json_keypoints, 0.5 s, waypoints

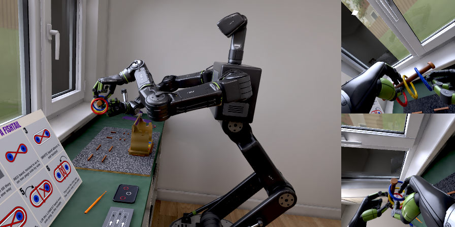R 600 11 236, -2 89 46, 91 21 -36, 11, tips 17 28 106, 18 65 108, 7 43 74, -10 41 65, -22 40 58. L 611 84 261, 33 10 -94, -92 -19 -34, 9, tips 15 -34 125, 23 -58 125, 6 -58 125, -10 -43 56, -22 -42 51. Base. Camera 285 1239 515, 1 -97 -24, -99 -3 10
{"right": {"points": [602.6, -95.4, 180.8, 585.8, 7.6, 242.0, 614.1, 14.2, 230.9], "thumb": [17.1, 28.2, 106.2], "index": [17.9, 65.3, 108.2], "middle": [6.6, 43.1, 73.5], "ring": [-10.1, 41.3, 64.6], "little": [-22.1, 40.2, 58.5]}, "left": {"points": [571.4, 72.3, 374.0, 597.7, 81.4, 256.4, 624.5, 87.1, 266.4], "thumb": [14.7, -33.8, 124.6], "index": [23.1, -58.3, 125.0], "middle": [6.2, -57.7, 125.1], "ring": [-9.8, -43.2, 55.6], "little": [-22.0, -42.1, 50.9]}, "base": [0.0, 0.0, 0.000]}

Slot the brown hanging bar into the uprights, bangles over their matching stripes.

{"right": {"points": [606.8, -138.1, 156.5, 589.9, -35.2, 217.8, 618.3, -28.6, 206.7], "thumb": [17.0, 28.1, 106.1], "index": [17.9, 65.4, 108.1], "middle": [6.6, 43.1, 74.1], "ring": [-10.1, 40.3, 65.3], "little": [-21.1, 39.2, 59.4]}, "left": {"points": [571.2, 71.9, 374.3, 601.8, 81.9, 258.2, 620.1, 85.8, 265.1], "thumb": [14.6, -45.5, 121.1], "index": [22.4, -53.7, 123.5], "middle": [6.0, -51.8, 122.4], "ring": [-9.9, -43.4, 55.5], "little": [-21.3, -41.3, 51.6]}, "base": [0.0, 0.1, 0.000]}
